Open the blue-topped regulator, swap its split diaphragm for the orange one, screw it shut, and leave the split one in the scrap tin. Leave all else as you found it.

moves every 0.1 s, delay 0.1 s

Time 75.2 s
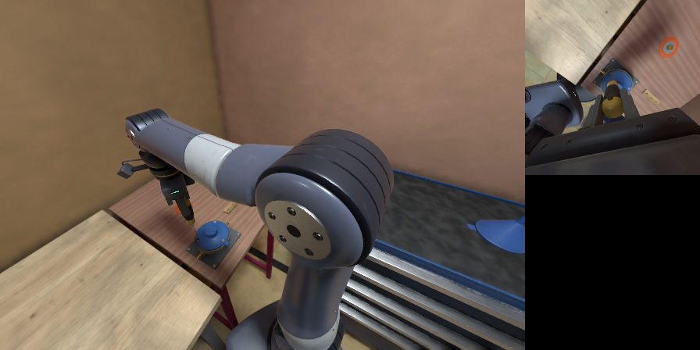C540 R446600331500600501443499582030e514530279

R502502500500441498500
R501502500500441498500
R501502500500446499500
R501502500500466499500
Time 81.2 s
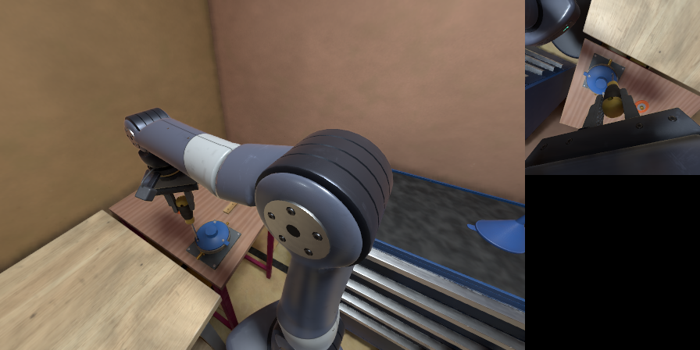C540 R446600331500600500402500478030e514530279

R502494500500503500500
R502494500499524500500
R501497500499546501500
R500499500500555501500
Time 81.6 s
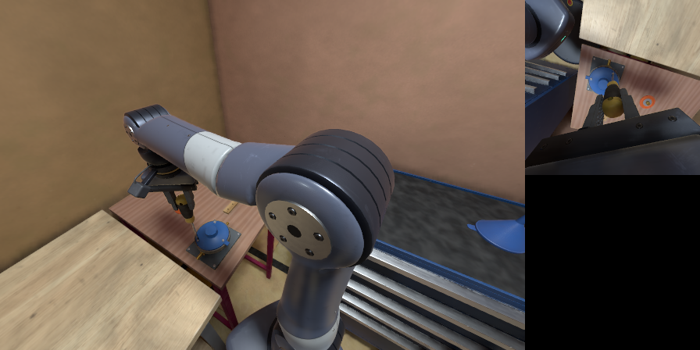C540 R446598331500600500400500502030e514530279

R501499500500559500500
R501499500500559500500
R501500500500558501500
R501500500500559501500
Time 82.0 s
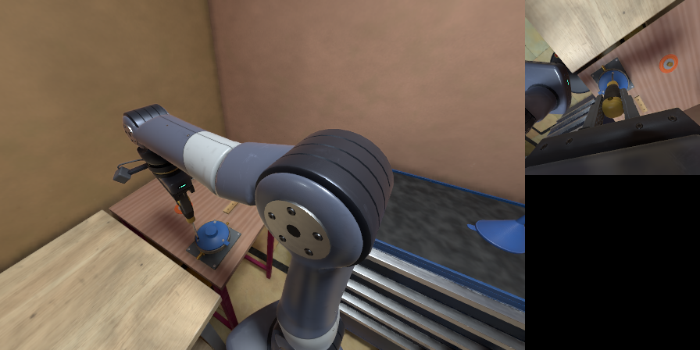C540 R446598331500600500437500578030e514530279

R501499500500559501500
R500499500500558501500
R500500500500559501500
R501500500499558501500
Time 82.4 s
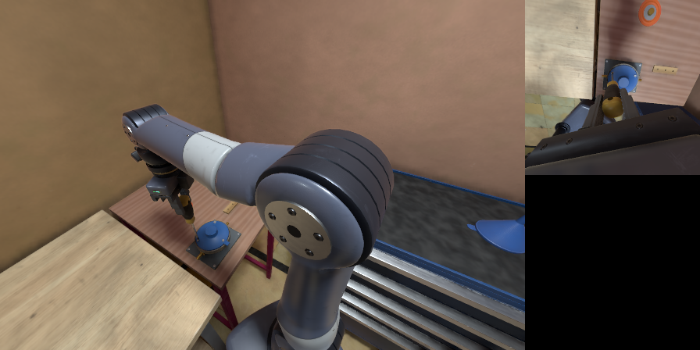C540 R446598331500600500521499598030e514530279

R501499500499558501500
R501499500500558501500
R501500500500559501500
R501500500500559501500
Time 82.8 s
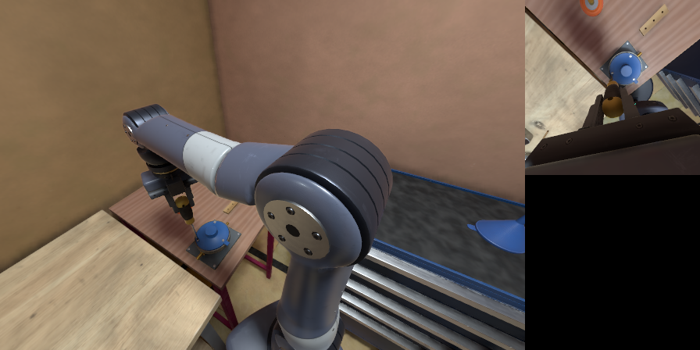C540 R446598331500600500588500547030e514530279

R501499500500559501500
R501499500500558501500
R501499500500558501500
R501500500500560501500
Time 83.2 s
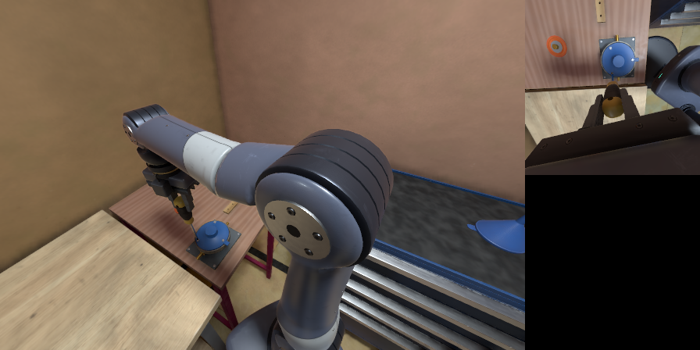C540 R446598331500600500592500461030e514530279

R501500500500559501500
R501500500500558501500
R501500501500554501500
R501504500500533501500
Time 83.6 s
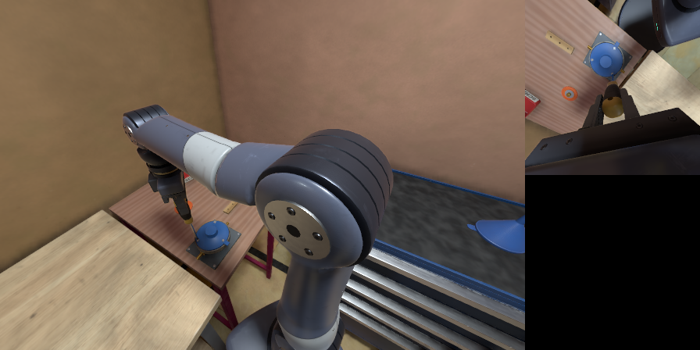C540 R446598331500600500529500404030e514530279

R501507500500509500500
R501505500500478500500
R501502500500453499500
R501502500500442499500
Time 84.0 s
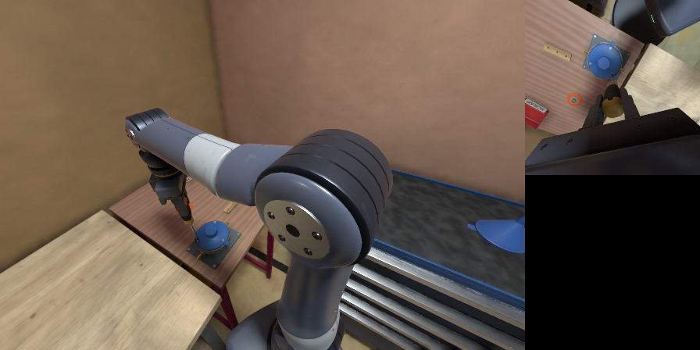C540 R446600331500600500533500406030e514530279

R501502500500441499500
R501502500500439499500
R501502500500440499500
R501502500500441499500
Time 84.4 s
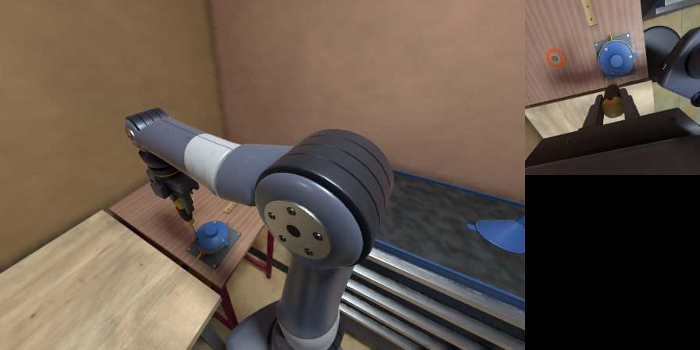C540 R446600331500600501594500465030e514530279

R501502499500441499500
R501502499500440499500
R501502499500440498500
R501502500499441498500
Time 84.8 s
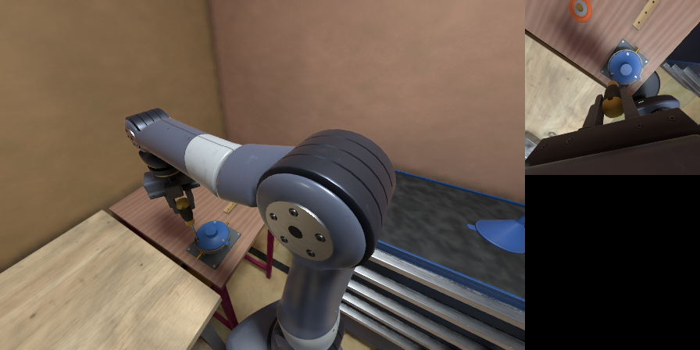C540 R446600331499600501587500549030e514530279

R501502500499439498500
R501502500500439499500
R501502499500441499500
R501502499500441498500
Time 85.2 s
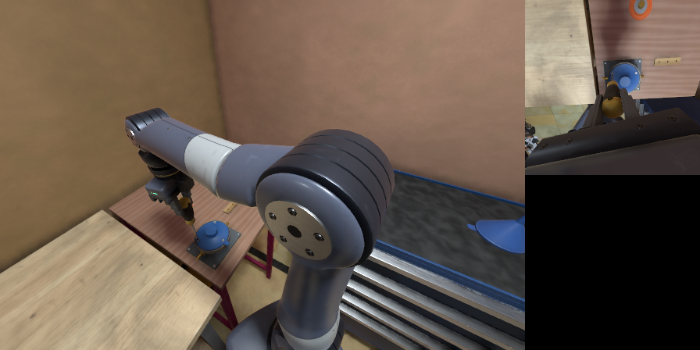C540 R446599331499600501517499599030e514530279

R501502500500439498500
R502502500500440499500
R502502500500441499500
R502502500500440498500
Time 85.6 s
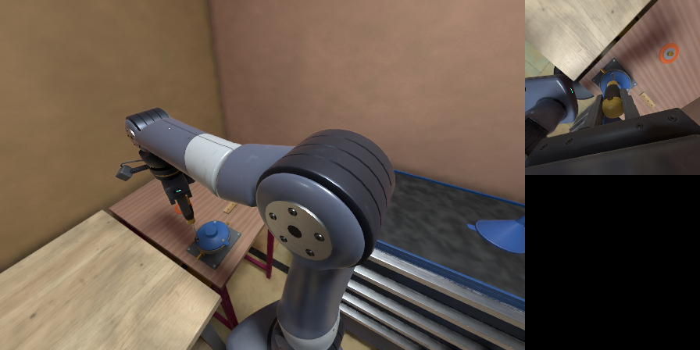C540 R446599331499600501434499575030e514530279

R501502500500441498500
R501502500500441498500
R501502500500444499500
R502502500500464499500
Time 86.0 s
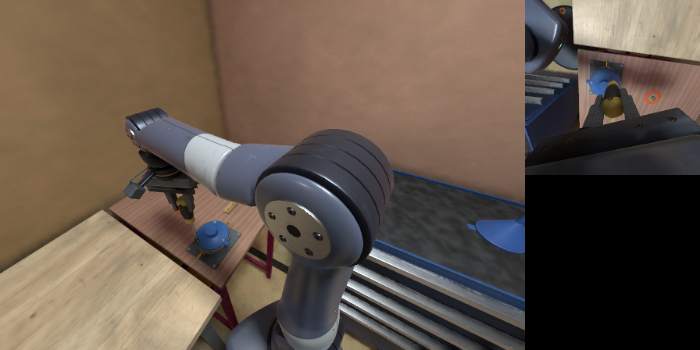C540 R446599331500600500400500498030e514530279

hold
hold
hold
R501498500
R501494500500503499500
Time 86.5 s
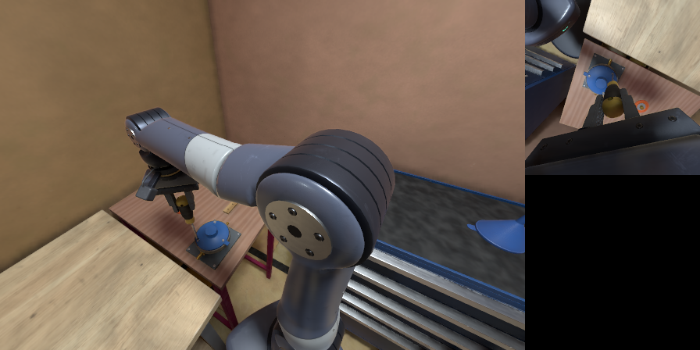C540 R446599331499600500402499478030e514530279

R501494500500523500500
R501497500500546501500
R501499500499556501500
R501499500499558501500
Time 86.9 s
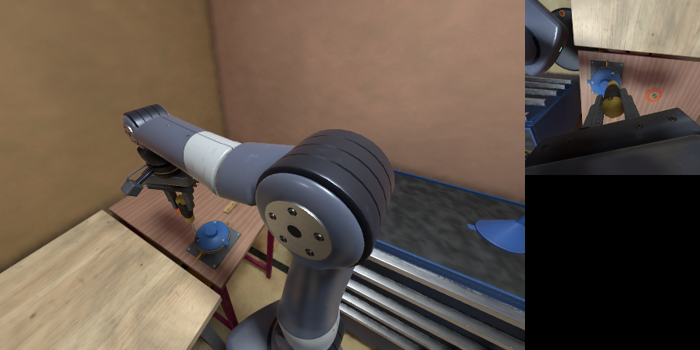C540 R446598331500600500403500524030e514530279

R501499500500558501500
R501499499500558501500
R501500499500558501500
R501500500499558501500
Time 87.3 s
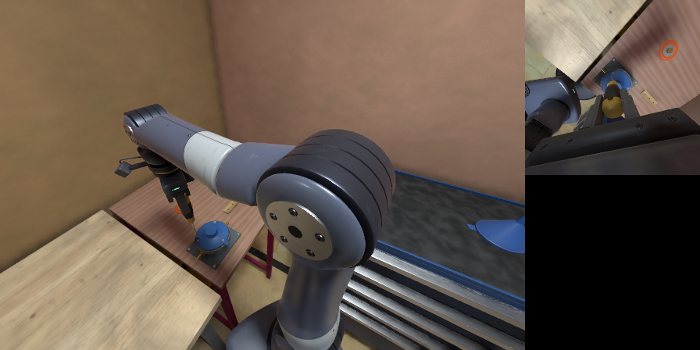C540 R446598331500600500456500590030e514530279

R501500500499560501500
R500499500500559500500
R500499500500557500500
R501500501500558501500
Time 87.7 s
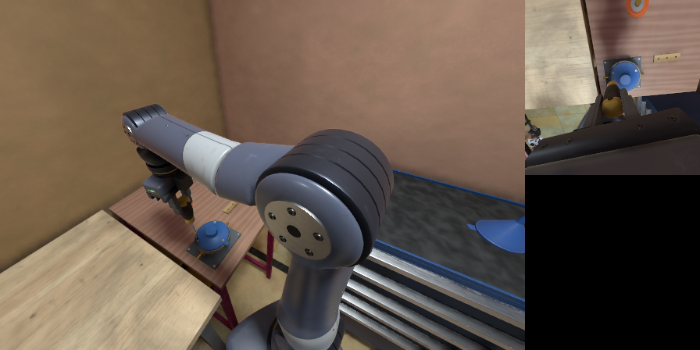C540 R446598331500600500541500591030e514530279

R501500501500559501500
R501499500500558501500
R501499500500558501500
R501499500500559501500
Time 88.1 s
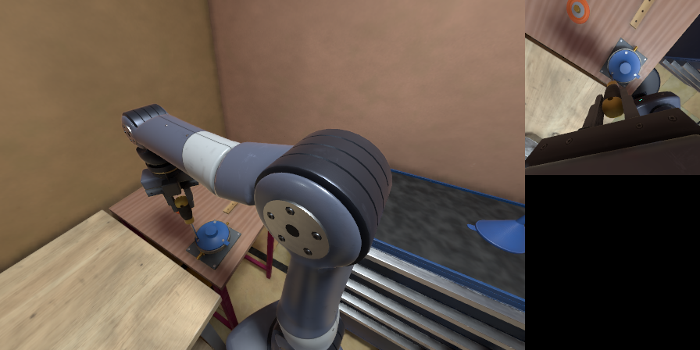C540 R446598331500600500596499526030e514530279

R501500500500560501500
R501500500500558501500
R501499500500559501500
R501499500500559501500
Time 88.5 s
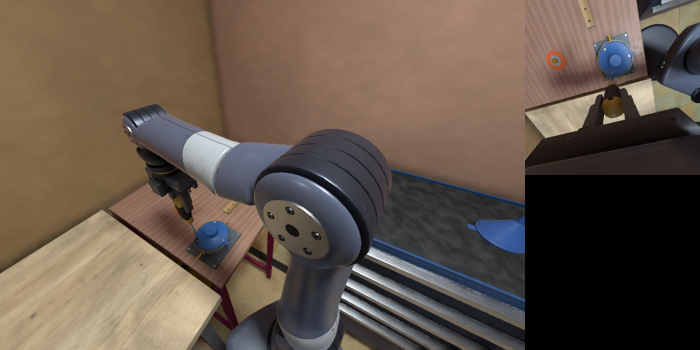C540 R446598331501600500581500442030e514530279

R501500500500559501500
R501500500500554501500
R501504500500534501500
R501507500500508501500
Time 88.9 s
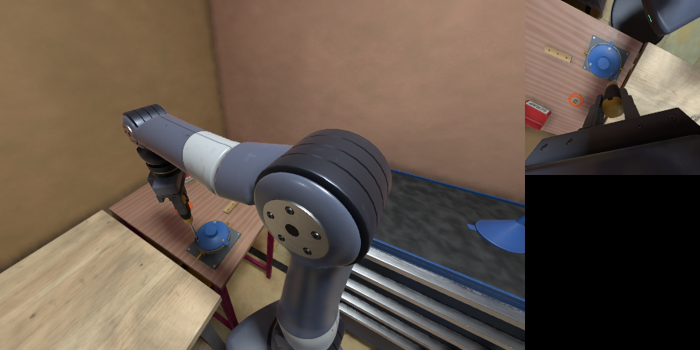C540 R446598331500600500514500401030e513530279

R501505500500478500500
R501502500500454499500
R501502500500442499500
R501502500500440499500
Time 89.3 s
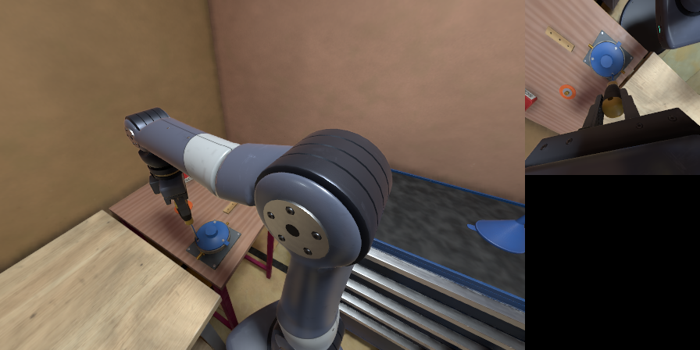C540 R446599331500600500552500415030e513530279

R501502500500440499500
R501502500500440499500
R501502499500440499500
R501502499500440499500
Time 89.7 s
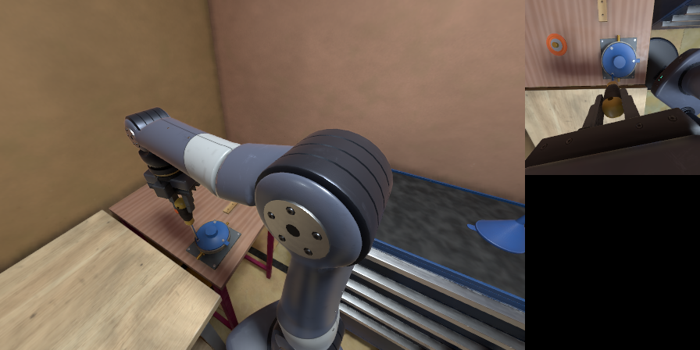C540 R446599331500600500599500486030e514530279

R501502499500441499500
R501502500500440499500
R501502500500440498500
R501502500500440498500
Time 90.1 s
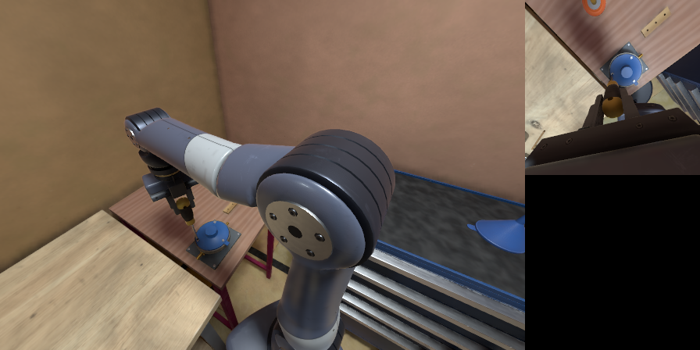C540 R446599331499600501574500567030e514530279

R501502499500440499500
R501502500500440499500
R501502500500441498500
R501502500500440498500
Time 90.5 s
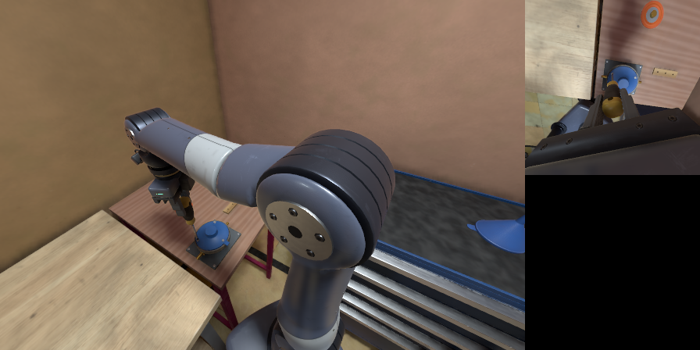C540 R446599331499600501495499600030e514530279

R502502500500440499500
R502502500500440499500
R501502500500440498500
R501502500500441498500
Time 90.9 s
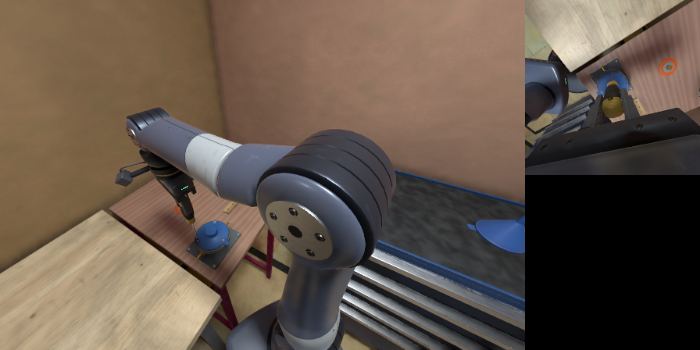C540 R446599331499600500420499559030e514530279

R501502500500440499500
R502502500500443499500
R501502500500465499500
R501502500500487499500
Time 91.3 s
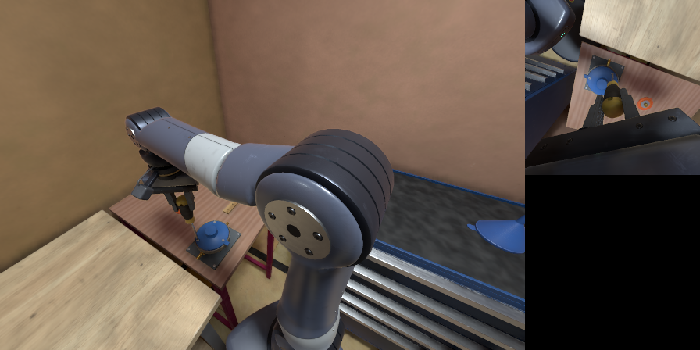C540 R446599331499600500402499482030e514530279

hold
hold
R502497500
R502494499500504500500
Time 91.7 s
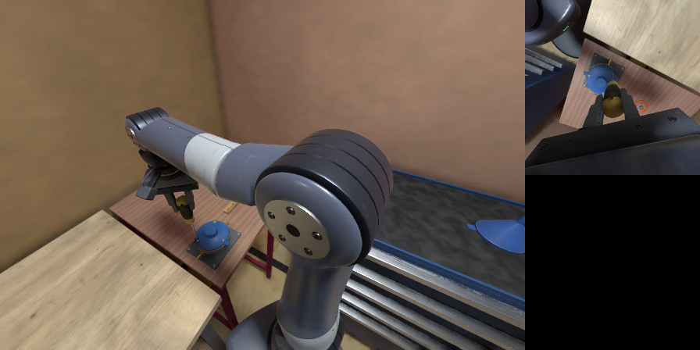C540 R446599331500600500403500478030e514530279

R501494499500524500500
R500497500500546500500
R501499500499557501500
R501500500500558501500
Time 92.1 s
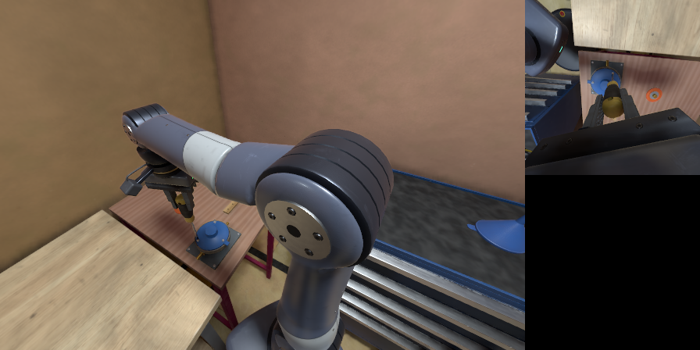C540 R446598331500600500403500523030e514530279

R501499500500559501500
R501499500500559501500
R501499500499559501500
R501500500499558501500
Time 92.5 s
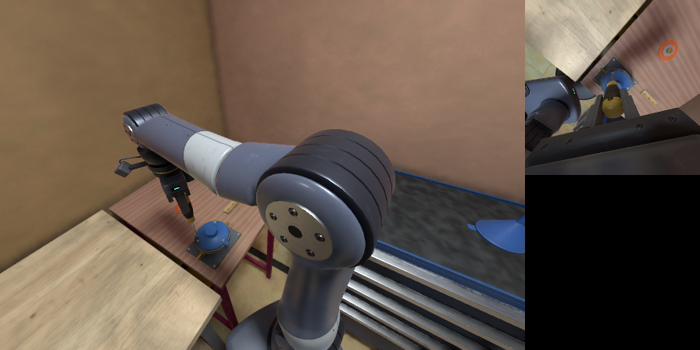C540 R446598331500600500456500590030e514530279

R501500500500559501500
R501500500500559501500
R500499500500558501500
R500499500499559501500
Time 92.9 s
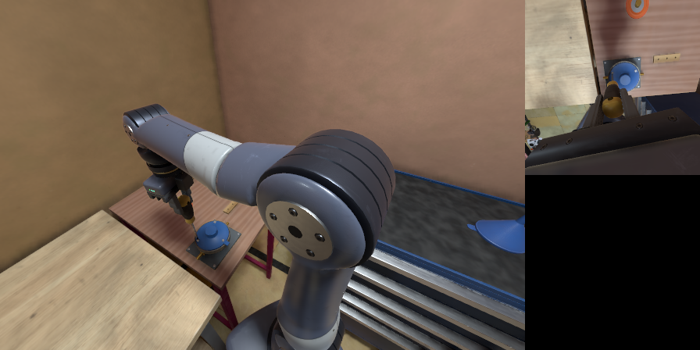C540 R446598331500600500541500591030e514530279

R501500500499559501500
R501500500500559501500
R501499500500560501500
R501499500499557501500
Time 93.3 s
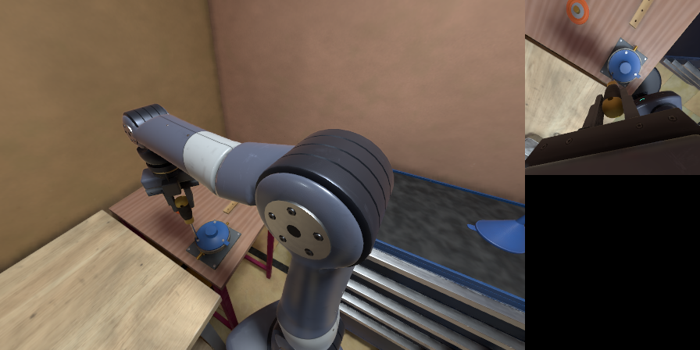C540 R446598331500600500594500535030e514530279

R501499500499559501500
R501500500500559500500
R501500500500559500500
R501500500500559501500
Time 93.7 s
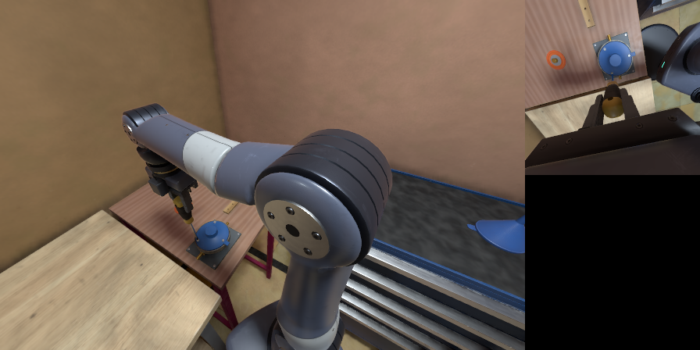C540 R446598331501600500582500442030e514530279

R501499500500559501500
R501500500500556501500
R501504500500535501500
R501507500500507500500
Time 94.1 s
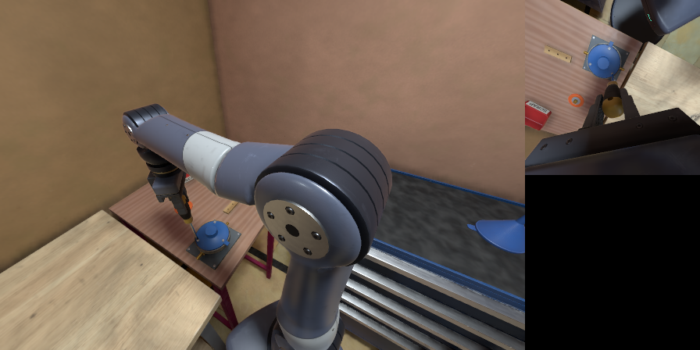C540 R446598331500600500513500401030e514530279

R501505500500477500500
R501503500500454499500
R501502500500443499500
R501502500500440499500
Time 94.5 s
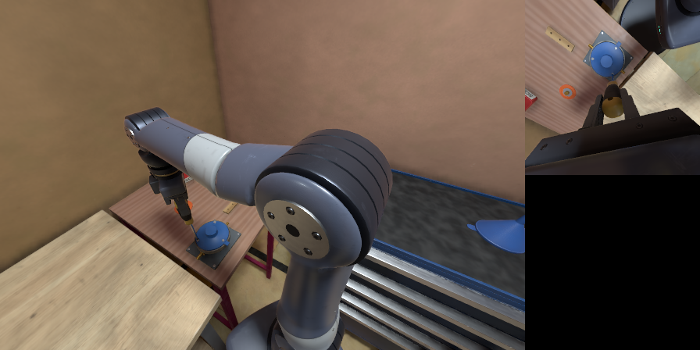C540 R446599331500600500552500414030e513530279

R501502500500440499500
R501502500500441499500
R501502500500441499500
R501502500500441499500
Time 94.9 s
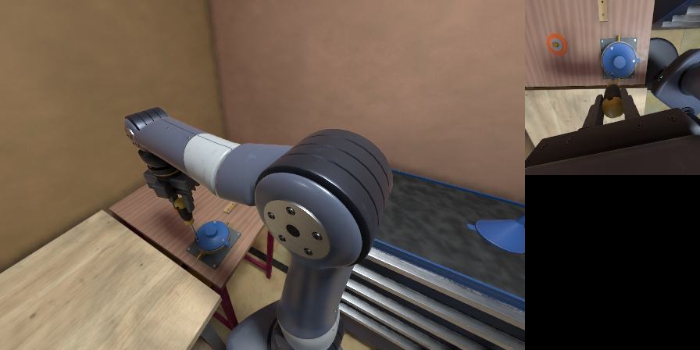C540 R446599331500600501599500485030e514530279

R501502499500440499500
R501502499500440499500
R501502499500440499500
R501502500500440499500
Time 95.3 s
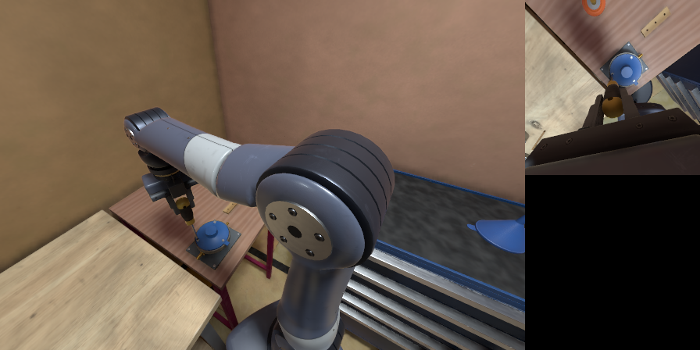C540 R446599331500600501574500568030e514530279

R501502500499441499500
R501502500499440498500
R501502499500440499500
R502502499500440499500
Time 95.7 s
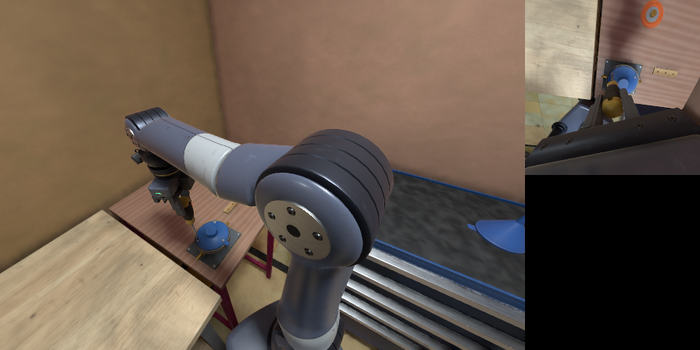C540 R446599331500600501494499600030e514530279

R501502500500441499500
R501502500500440498500
R501502500500440498500
R502501500500441499500
